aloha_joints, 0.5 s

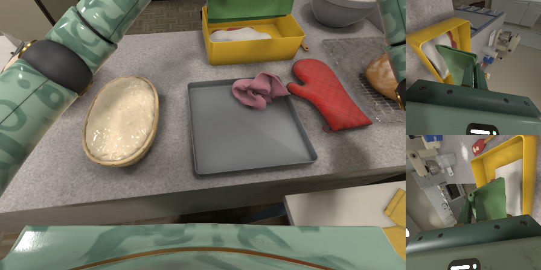R joints 82 29 -42 85 64 -97 -28, 716 -236 254, 81 1 -58, -58 -1 -81, 10. L joints 85 4 -53 78 53 -90 -24, 693 -28 252, 82 -25 -51, 49 -15 86, 4. Torso joints 298. Base. Head 0 60. Camera 149 0 416, 50 0 -87, 0 -100 0
[1.491, 0.065, -0.923, 1.364, 0.928, -1.575, -0.413, 0.04, 1.423, 0.514, -0.730, 1.492, 1.125, -1.701, -0.489, 0.10, 0.298, 0.000, 0.000, 0.000, 0.002, 1.049]

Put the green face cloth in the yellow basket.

[1.500, -0.014, -0.991, 1.020, 0.700, -1.113, -0.596, 0.02, 1.444, 0.405, -0.772, 1.123, 0.903, -1.278, -0.761, 0.06, 0.298, 0.000, 0.000, 0.000, 0.001, 1.048]
